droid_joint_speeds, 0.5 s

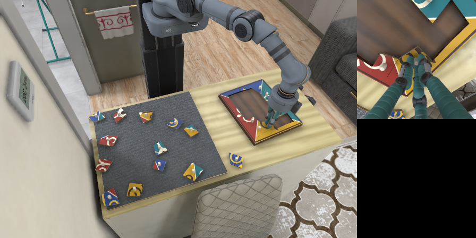R joints -26 2 79 39 -21 74 6, 666 281 37, 0 0 -100, 5 100 0, 10. Torso joints 888. Base. Camera 1136 -298 921, -56 19 -81, 31 95 0

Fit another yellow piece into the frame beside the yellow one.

[0.00, 0.00, -0.01, 0.01, 0.00, -0.01, 0.00, 0.80, 0.000, 0.000, 0.000, 0.000]
